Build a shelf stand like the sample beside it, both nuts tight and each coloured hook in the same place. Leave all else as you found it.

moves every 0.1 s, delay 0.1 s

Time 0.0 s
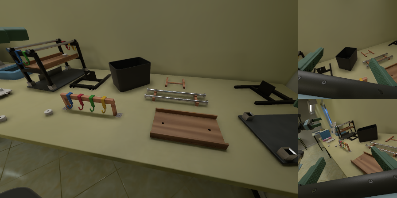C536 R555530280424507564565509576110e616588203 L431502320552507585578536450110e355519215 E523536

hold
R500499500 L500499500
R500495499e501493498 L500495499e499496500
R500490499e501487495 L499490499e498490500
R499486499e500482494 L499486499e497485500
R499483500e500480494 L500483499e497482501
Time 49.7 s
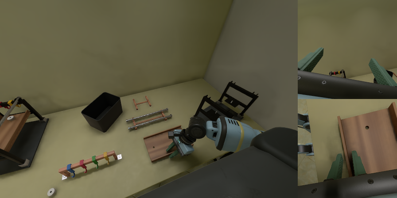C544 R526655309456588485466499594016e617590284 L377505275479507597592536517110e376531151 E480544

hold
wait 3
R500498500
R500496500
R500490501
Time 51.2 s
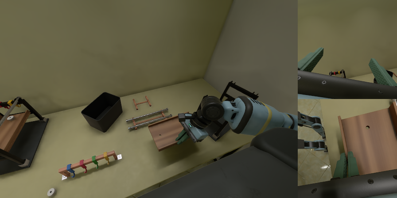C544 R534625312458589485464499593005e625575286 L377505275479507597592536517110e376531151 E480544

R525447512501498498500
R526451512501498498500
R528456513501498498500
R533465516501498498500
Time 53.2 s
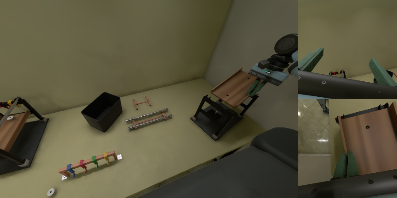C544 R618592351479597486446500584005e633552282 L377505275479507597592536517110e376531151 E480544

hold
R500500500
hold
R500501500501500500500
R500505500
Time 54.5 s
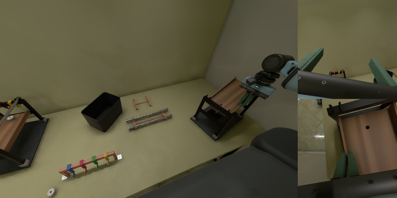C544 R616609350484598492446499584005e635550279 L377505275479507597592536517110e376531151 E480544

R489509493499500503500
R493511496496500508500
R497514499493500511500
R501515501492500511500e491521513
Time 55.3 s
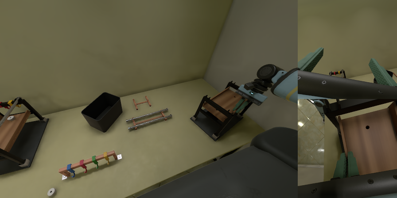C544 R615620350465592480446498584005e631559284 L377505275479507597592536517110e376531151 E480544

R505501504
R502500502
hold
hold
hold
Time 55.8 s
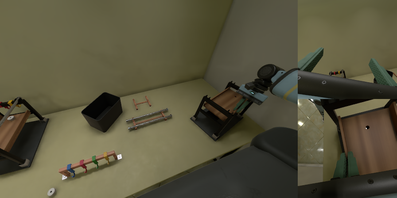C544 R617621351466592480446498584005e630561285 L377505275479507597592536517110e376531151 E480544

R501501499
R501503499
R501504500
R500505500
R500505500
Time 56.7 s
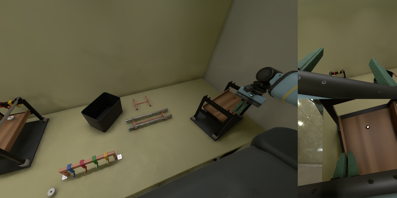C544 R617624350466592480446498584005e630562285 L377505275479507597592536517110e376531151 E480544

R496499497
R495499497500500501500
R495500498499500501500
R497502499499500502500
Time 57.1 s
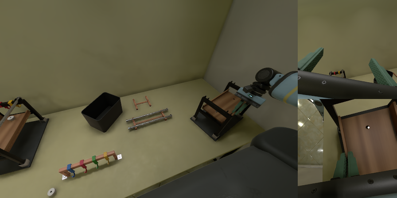C544 R615624349465591480446498584005e631561284 L377505275479507597592536517110e376531151 E480544

R499503500498500503500
R501504500498500504500
R501504501499500503500
R502503501
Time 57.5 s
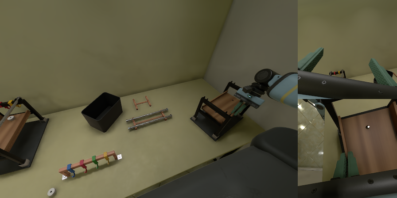C544 R615625349461589477447498585005e629563286 L377505275479507597592536517110e376531151 E480544

R503503502
R503503502500500500500
R503504502
R502504502
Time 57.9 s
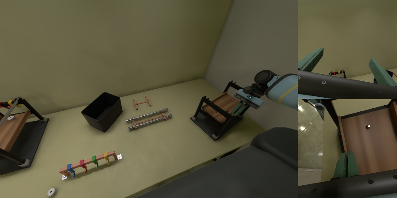C544 R616627349460589477447498585005e628565287 L377505275479507597592536517110e376531151 E480544

R501505501500500500500
R500500500
hold
hold
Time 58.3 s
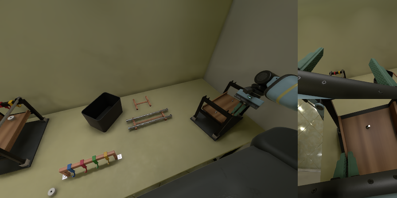C544 R616627350460588477446498584005e627566288 L377505275479507597592536517110e376531151 E480544

hold
hold
hold
R500500500500500500525
hold
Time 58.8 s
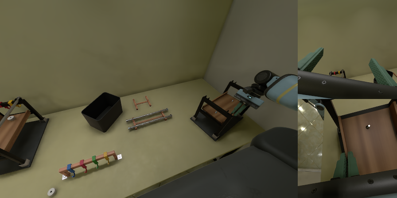C544 R616627350460588476446498584005e627566288 L377505275479507597592536517110e376531151 E480544

hold
hold
R500499500
R501497501
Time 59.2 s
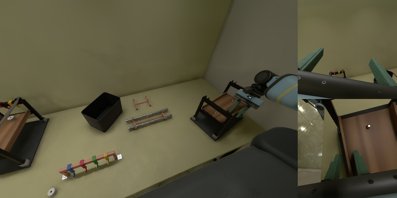C544 R616627350460588476446498584030e627566288 L377505275479507597592536517110e376531151 E480544

R503493502
R505487503
R506479504501500499500
R507470505503501499500
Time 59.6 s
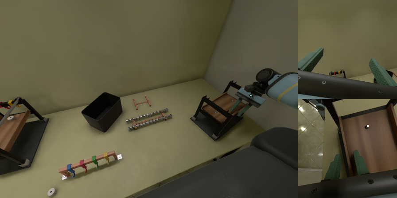C544 R617624350460588476446498584030e627565288 L377505275479507597592536517110e376531151 E480544

R506463505504502500500
R505458504505502500500
R504458503505502500500
R503461503505502500500
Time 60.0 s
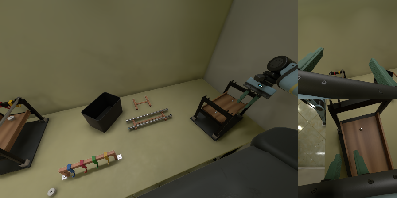C544 R620606353460590484449493586030e631556285 L377505275479507597592536517110e376531151 E480544

R502469502504502500500
R501481501
R500490501501501501500
R500496501
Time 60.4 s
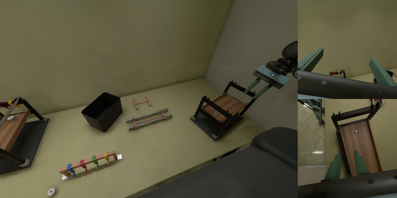C544 R621595353460591489451489586030e633553284 L377505275479507597592536517110e376531151 E480544

hold
hold
hold
B501503500
B502508500
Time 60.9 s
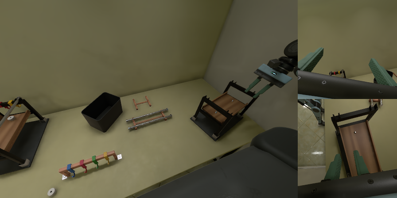C544 R621594354459591489451488586030e632553284 L377505275479507597592536517110e375531151 E480544

B503513501
B504518501
B505522501
B506525501
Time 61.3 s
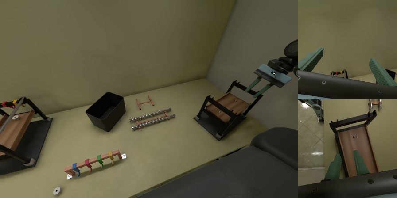C544 R621594354459591489451488586030e634553284 L377505275479507597592536517110e377531151 E480544

B507528501
B507531501
B507534501
B508536501
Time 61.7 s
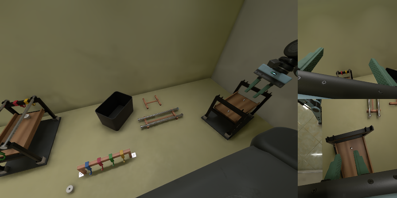C544 R621594354459591489451488586030e634553284 L377505275479507597592536517110e377531151 E480544

B509536501
B509536501
B508536502
B508535502
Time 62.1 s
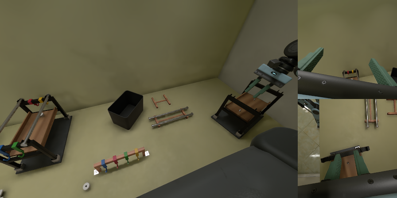C544 R621594353459591489451488586030e635553284 L377505275479507597592536517110e378531151 E480544

B507533501
B507531501
B507528501
B506525501
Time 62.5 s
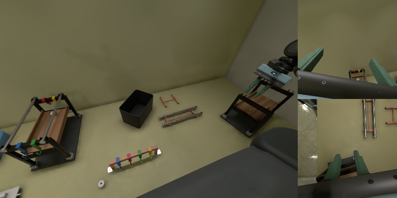C544 R621594354459591489451488586030e634553284 L377505275479507597592536517110e377531151 E480544

B505521501
B504517500
B503512500
B501508500
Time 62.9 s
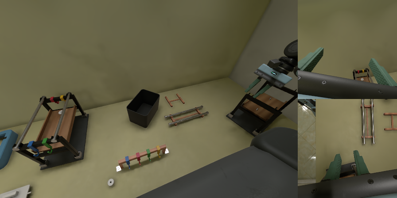C544 R621594354459591489451488586030e634553284 L377505275479507597592536517110e377531151 E480544

hold
hold
hold
hold
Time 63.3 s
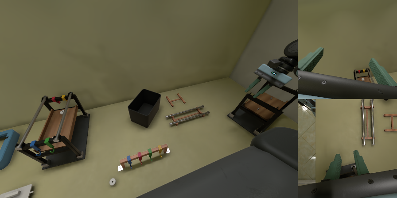C544 R621594354459591489451488586030e632553284 L377505275479507597592536517110e375531151 E480544

hold
hold
hold
hold
R495500500501498500522
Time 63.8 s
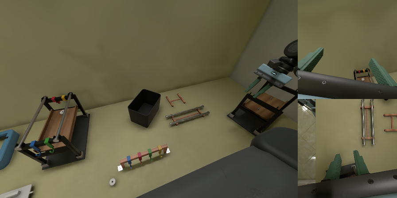C544 R621594354459591489451488586030e633553284 L377505275479507597592536517110e376531151 E480544

R488500499502495500500
R478500497504491500500
R469500495506488499500
R458501494508484499500
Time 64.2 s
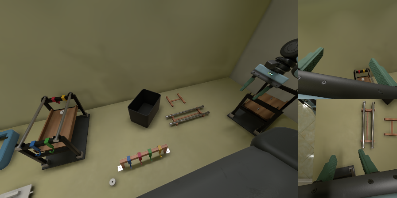C544 R615594353460591489445485582052e633552283 L377505275479507597592536517110e376531151 E480544

R449500493509480499500
R444500493509477499500
R441500493510476499500
R440500493510476499500
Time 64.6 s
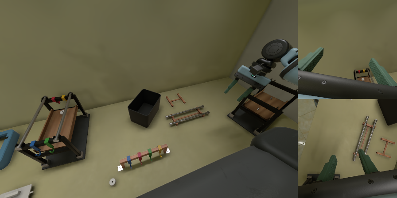C544 R594594350465593490423478560052e633553282 L377505275479507597592536517110e376531151 E480544

R441500492509476499500
R441501491509476499500
R443501490508476498500
R443500488508476498500e473519525
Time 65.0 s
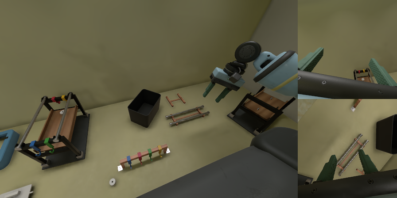C544 R568595347471595492407474524052e626562291 L377505275479507597592536517110e376531151 E480544

R443500486508476499500e470515526
R445500483507475498500e468513525
R446500480507475498500e467505525
R447500477507475498500e468499524
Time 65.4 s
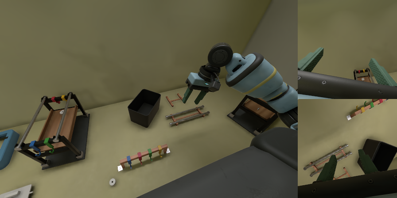C544 R543595341477597493404476485052e613569302 L377505275479507597592536517110e376531151 E480544

R448501474506475498500e466496524
R450500472505476498500e466492523
R452501470505476498500e463493521
R456505469504477498500e462494518
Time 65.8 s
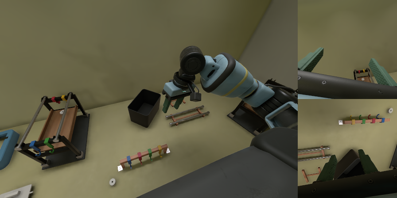C544 R519595330483598495416483448052e598567313 L377505275479507597592536517110e376531151 E480544

R459509469504479498500e462495515
R463514470504481498500e462501511
R465520470503481498500
R469525472502482498500
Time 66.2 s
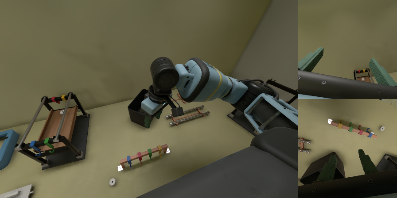C544 R501599317488599497437490423052e581566320 L377505275479507597592536517110e376531151 E480544

R470530473502484498500
R471531474502485498500
R471532474502484498500
R471532474501484499500
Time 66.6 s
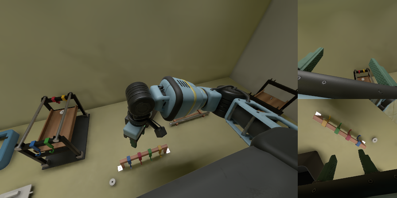C544 R487611304493600498459495409052e565573320 L377505275479507597592536517110e376531151 E480544

R471532474501484499500
R472532474502484498500
R471531474502485498500
R472530474501485498500
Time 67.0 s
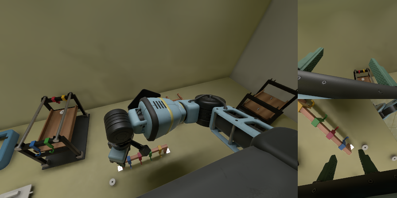C544 R474626293496600499483498401052e549580317 L377505275479507597592536517110e376531151 E480544

R474529476501485498500
R478524480501488499500e473505488
R483519484500491499500
R488513490500494499500
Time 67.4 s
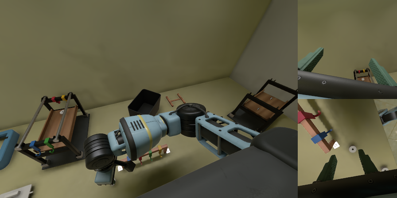C544 R463639283500600500504500400052e535584311 L377505275479507597592536517110e376531151 E480544

R492508493500496500500
hold
R500501500
R500500500500500500500
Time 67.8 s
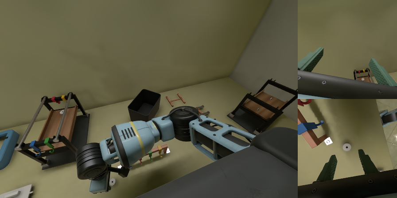C544 R459642279500600500511500401052e530585308 L377505275479507597592536517110e376531151 E480544

R500500500
hold
R500504500
R500508500
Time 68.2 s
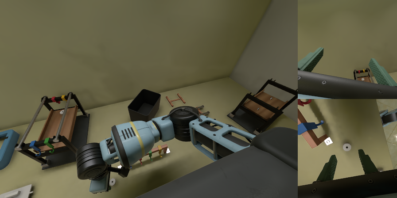C544 R459643279500600500511500401052e530585308 L377505275479507597592536517110e376531151 E480544

R501514500
R500519501
R500521501
R500520500
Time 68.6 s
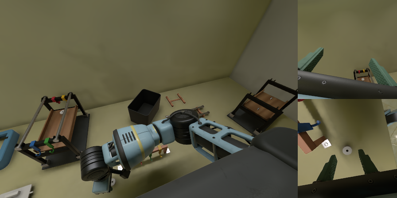C544 R459650280501600500511500401052e531588307 L377505275479507597592536517110e376531151 E480544

R500518500
R500514500
R500510500
R500506500
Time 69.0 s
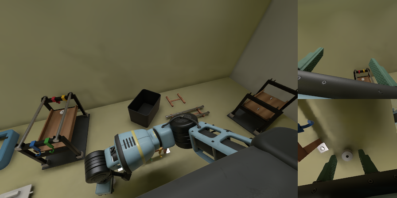C544 R459657280501600500511500401052e531591304 L377505275479507597592536517110e376531151 E480544

R500503500
hold
hold
R500500500500500500460
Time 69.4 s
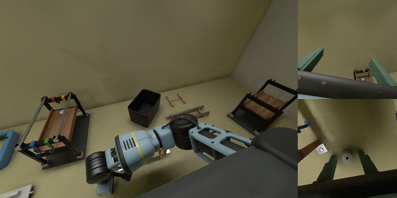C544 R459658280500600500511500401052e531592304 L377505275479507597592536517110e376531151 E480544

R500500500500500500460
R500500500500500500460
R499500500500500500471
hold
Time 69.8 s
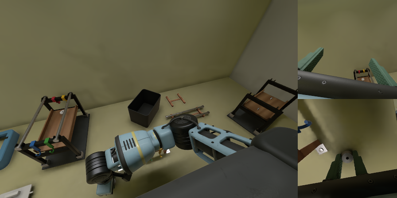C544 R459658280500600500511500401026e531592304 L377505275479507597592536517110e376531151 E480544

R500500500
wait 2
R500498500
R500496500
R501491500
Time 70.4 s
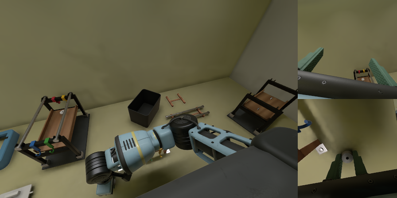C544 R459658280500600500511500401026e531592304 L377505275479507597592536517110e376531151 E480544

R502485501
R506478503
R512473505499499500500e510486514
R521468509
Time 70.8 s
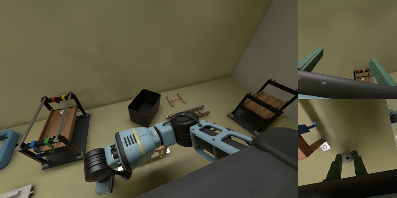C544 R460651280500600500511500401026e532589306 L377505275479507597592536517110e376531151 E480544

R528464512500498500500
R536463514500497499500
R541463517500497499500
R543463518500497500500
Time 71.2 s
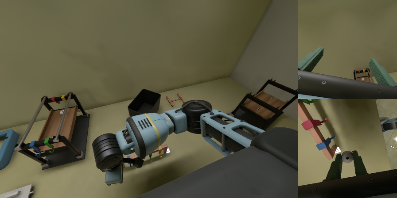C544 R472636285500600500514500401026e543581315 L377505275479507598592536517110e376531151 E480544

R544463518
R544462519500497499500
R545463519500497499500
R546467519499497499500e550474503
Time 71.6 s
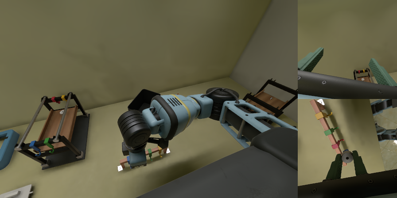C544 R491619293499600500518500402026e563572320 L377505275479507598592536517110e376531151 E480544

R547472520499497499500e553475497
R549479521500497499500e557480491
R551485521500497500500
R554492522499496500500
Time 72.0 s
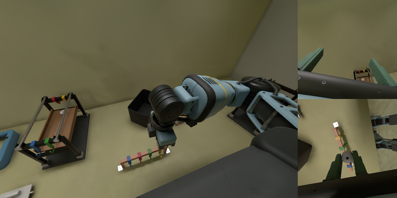C544 R512607302500600500523500403026e587562319 L377505275479507598592536517110e376531151 E480544

R555496523500496500500
R555499523500497500500
R556500523500497499500
R556500524500496499500
